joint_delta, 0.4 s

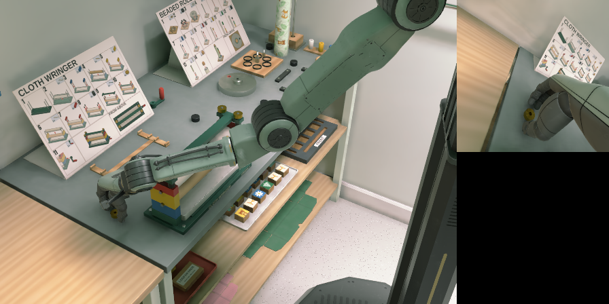R joints -22 37 42 -42 -62 76, 763 148 23, 8 -6 -100, 77 -63 10, 40, tips 19 26 149, 31 86 150, 8 85 150, -14 48 80. Torso joints 731. Base. Camera 206 1189 1119, 17 -77 -62, -98 -22 0

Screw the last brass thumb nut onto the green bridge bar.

R500503491497506506495t501504500i500496500m500496500r500500499 B500500500
